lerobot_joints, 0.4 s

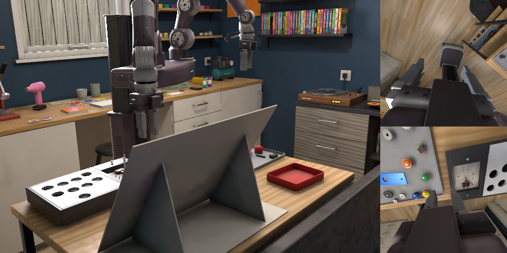R joints 65 33 29 85 -1 32 -40, 238 -573 965, 0 -2 -100, -41 -91 2, 36. L joints 0 14 8 121 0 36 0, 379 190 1087, 0 0 -100, 0 -100 0, 94. Torso joints 799. Base. Camera 736 -1547 1263, -34 91 -25, 94 34 -3
{"right_j1.pos": 65.0, "right_j2.pos": 33.1, "right_j3.pos": 28.9, "right_j4.pos": 85.4, "right_j5.pos": -0.7, "right_j6.pos": 31.5, "right_j7.pos": -39.9, "right_grip.pos": 38, "left_j1.pos": 0.3, "left_j2.pos": 14.1, "left_j3.pos": 8.4, "left_j4.pos": 121.5, "left_j5.pos": -0.2, "left_j6.pos": 36.0, "left_j7.pos": -0.2, "left_grip.pos": 100, "t1.pos": 798.8, "forward.pos": 0.0, "left.pos": 0.0, "turn_left.pos": 0.0}

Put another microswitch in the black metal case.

{"right_j1.pos": 48.4, "right_j2.pos": 34.0, "right_j3.pos": 30.8, "right_j4.pos": 86.3, "right_j5.pos": -0.3, "right_j6.pos": 28.2, "right_j7.pos": -23.1, "right_grip.pos": 42, "left_j1.pos": 0.3, "left_j2.pos": 14.1, "left_j3.pos": 8.4, "left_j4.pos": 121.5, "left_j5.pos": -0.1, "left_j6.pos": 36.0, "left_j7.pos": -0.2, "left_grip.pos": 100, "t1.pos": 798.8, "forward.pos": -0.1, "left.pos": 0.0, "turn_left.pos": 0.0}
